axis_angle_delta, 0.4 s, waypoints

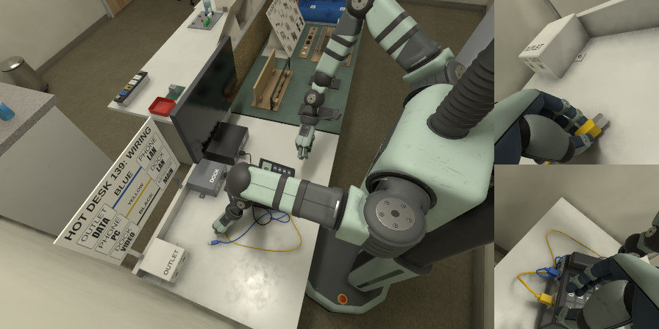R 335 -71 186, -17 -1 -99, -3 100 0, 22, tips 13 26 105, 17 57 106, 4 64 105, -8 28 56. L 502 302 20, 22 -3 -98, -21 -98 -1, 7, tips 13 -36 104, 20 -56 106, 2 -55 108, -8 -28 56. Base. Camera 168 452 942, 37 -40 -84, -82 -56 -10

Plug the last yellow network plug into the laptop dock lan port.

right position: 0.0 0.0 0.0; gripper: 2.3; thumb: 0.0 0.0 0.0; index: -0.1 0.0 0.0; middle: 0.0 0.1 0.1; ring: 0.0 0.0 0.0
left position: 0.4 -1.2 2.1; rotation: -0.92 0.01 0.40 26.4; gripper: 0.0; thumb: 0.3 -2.8 -1.7; index: -0.2 1.6 -0.5; middle: 0.1 1.3 -0.5; ring: 0.0 0.0 0.0
